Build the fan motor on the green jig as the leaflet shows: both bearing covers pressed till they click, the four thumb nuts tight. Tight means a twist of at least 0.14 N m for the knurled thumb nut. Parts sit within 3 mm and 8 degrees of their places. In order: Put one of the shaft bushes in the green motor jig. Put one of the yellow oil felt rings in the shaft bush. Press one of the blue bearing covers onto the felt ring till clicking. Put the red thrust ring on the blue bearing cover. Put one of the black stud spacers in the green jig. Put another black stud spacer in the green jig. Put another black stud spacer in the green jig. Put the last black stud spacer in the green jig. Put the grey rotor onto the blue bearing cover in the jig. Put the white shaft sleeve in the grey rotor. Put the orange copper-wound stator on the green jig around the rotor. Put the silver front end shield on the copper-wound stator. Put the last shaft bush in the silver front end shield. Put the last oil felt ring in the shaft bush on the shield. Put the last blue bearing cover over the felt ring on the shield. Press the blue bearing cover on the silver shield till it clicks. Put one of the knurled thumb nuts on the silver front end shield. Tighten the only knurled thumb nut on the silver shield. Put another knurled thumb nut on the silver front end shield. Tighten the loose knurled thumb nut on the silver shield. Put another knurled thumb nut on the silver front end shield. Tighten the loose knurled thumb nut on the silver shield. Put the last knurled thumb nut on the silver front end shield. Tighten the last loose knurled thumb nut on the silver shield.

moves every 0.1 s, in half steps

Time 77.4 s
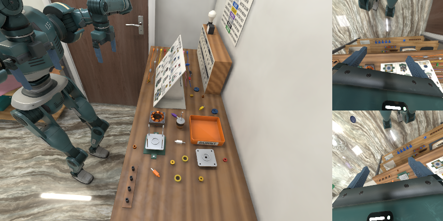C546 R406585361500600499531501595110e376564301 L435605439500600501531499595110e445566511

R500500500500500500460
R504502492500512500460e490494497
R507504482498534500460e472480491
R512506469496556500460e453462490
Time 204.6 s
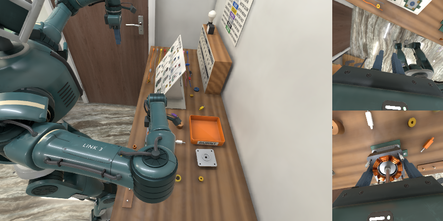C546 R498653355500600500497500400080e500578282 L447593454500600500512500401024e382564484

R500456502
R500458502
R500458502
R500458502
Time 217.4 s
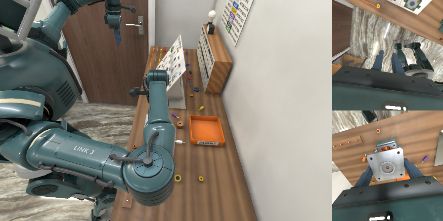C546 R498630354500600500504500600083e498573279 L446593454500600500511500401024e382562484

R502514502e500496502
R502528502e502506506
R500530502e502512502
R500526500
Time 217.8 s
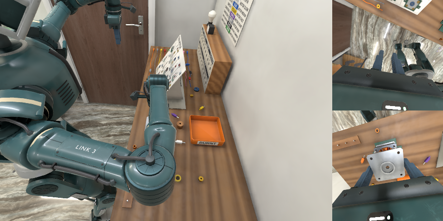C546 R498635355500600500504500600083e499574280 L446593454500600500512500401024e382562484

R500522500
R500518500
R498526500
R500536500
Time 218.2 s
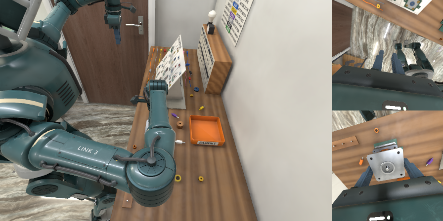C546 R498640355500600500504500600083e499576280 L446593454500600500511500401024e382562484

R500544498
R500544498
R500532500
R500518500
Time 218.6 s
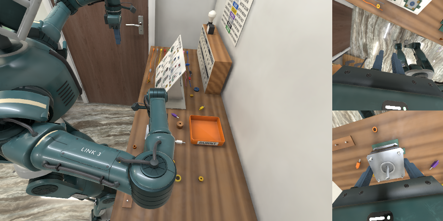C546 R499648354500600500504500600083e499580280 L446593454500600500511500401024e382562484

hold
hold
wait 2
R500496500
R500482500
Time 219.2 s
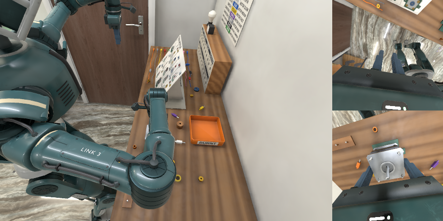C546 R499648354500600500504500600083e499580280 L446593454500600500511500401024e382563484

R500468500
R500462500
R500464500
R500466500
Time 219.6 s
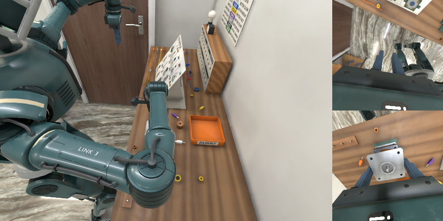C546 R499640354500600500504500600083e499577280 L446593454500600500512500401024e382562484

R500466500
R500470500
R500480500
hold
